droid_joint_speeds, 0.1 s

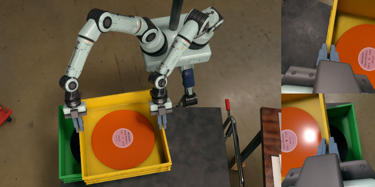R joints 68 19 29 83 14 36 -60, 386 -565 223, 58 -1 -81, -2 -100 0, 10. L joints -59 53 -18 75 -44 43 71, 444 -196 222, 57 -1 -82, -2 -100 0, 10. Torso joints 280. Camera 964 -365 1466, -49 7 -87, 19 98 -2

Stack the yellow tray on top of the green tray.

[0.25, 0.27, -0.01, -0.51, -0.04, 0.30, -0.22, 1.00, -0.24, 0.40, 0.05, -0.50, 0.07, 0.25, 0.16, 1.00, 0.000]
